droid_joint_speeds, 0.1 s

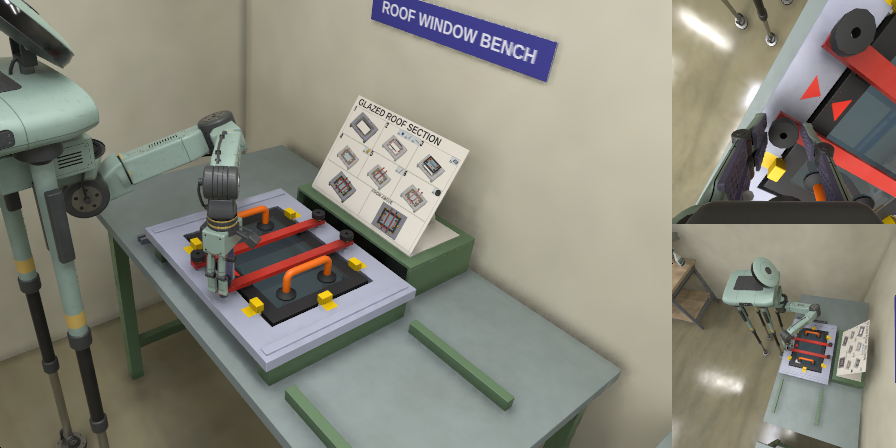R joints 15 106 76 114 -110 -96 114, 339 -408 133, 0 0 -100, 91 41 0, 43. Torso joints 603. Base. Camera -286 -1256 953, 64 55 -53, 69 -72 8

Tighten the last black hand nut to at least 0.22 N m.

[0.00, 0.33, 0.24, -0.05, -0.20, 0.26, -1.89, 0.64, 0.004, 0.000, 0.000, 0.00]
